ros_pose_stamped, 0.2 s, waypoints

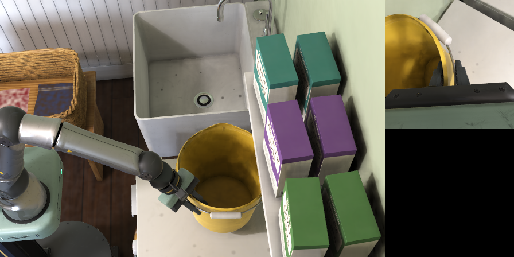R 626 -172 1137, 56 -22 -80, -67 -69 -27, 21. Camera 641 -797 2565, -1 53 -85, 100 -7 -6
pose: {position: {x: 0.6259, y: -0.1722, z: 1.1368}, orientation: {x: -0.865, y: 0.390, z: -0.316, w: 0.013}}
gripper: {position: 0.0210}

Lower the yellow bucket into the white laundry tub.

pose: {position: {x: 0.6224, y: -0.0870, z: 1.1372}, orientation: {x: -0.886, y: 0.334, z: -0.318, w: 0.041}}
gripper: {position: 0.0003}
